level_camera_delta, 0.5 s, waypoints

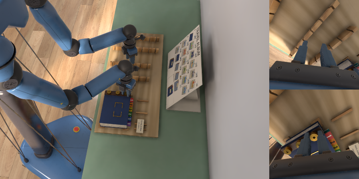R -43 1322 888, 0 100 0, 89 0 -46, 22. L -22 1292 1103, 1 100 0, 43 0 -90, 37. Base. Camera 1399, 0 82 57, 100 0 0

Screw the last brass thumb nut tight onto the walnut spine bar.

R500500500500523500515 L500500500 B500500500
